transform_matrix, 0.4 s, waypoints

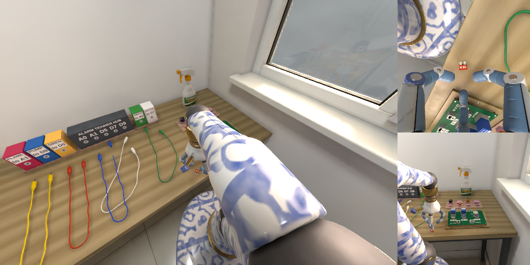R 286 56 908, 0 1 -100, 96 29 1, 36, tips 0 -26 133, 23 13 133, -23 13 132. Camera 17 129 1398, 66 -19 -73, -27 -96 0
matrix: -0.291 0.957 0.003 0.286 0.957 0.291 0.010 0.056 0.009 0.006 -1.000 0.908; gripper: 0.036; thumb: 0.000 -0.026 0.133; index: 0.023 0.013 0.133; middle: -0.023 0.013 0.132

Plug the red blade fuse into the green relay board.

matrix: -0.346 0.938 0.007 0.287 0.938 0.346 0.008 0.056 0.005 0.010 -1.000 0.867; gripper: 0.037; middle: -0.022 0.013 0.133
